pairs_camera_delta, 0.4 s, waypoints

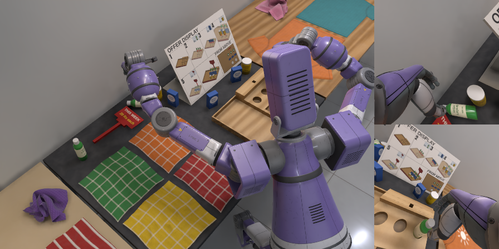R 419 -283 1645, 3 64 77, -62 -59 52, 48, tips 15 15 125, 24 78 126, 6 78 125, -10 40 66. L -234 -204 1592, 4 64 77, 48 66 -57, 52, tips 15 -13 124, 24 -80 125, 6 -80 125, -10 -40 66. Base. Camera 1256, -3 -64 -77

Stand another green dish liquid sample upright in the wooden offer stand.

R: position x=+13 y=-29 z=-16 grip=-1 thumb thumb_x=+0 thumb_y=+1 thumb_z=+0 index index_x=+0 index_y=+0 index_z=+0 middle middle_x=+0 middle_y=+0 middle_z=+0 ring ring_x=+0 ring_y=+0 ring_z=-1 | L: position x=+0 y=+0 z=+0 rotation rx=+0.1 ry=+0.1 rz=+0.6 grip=+1 thumb thumb_x=+0 thumb_y=+0 thumb_z=+0 index index_x=+0 index_y=+0 index_z=+0 middle middle_x=+0 middle_y=+0 middle_z=+0 ring ring_x=+0 ring_y=+0 ring_z=+0 | base forward=+0 left=+0 turn_left=+0.0
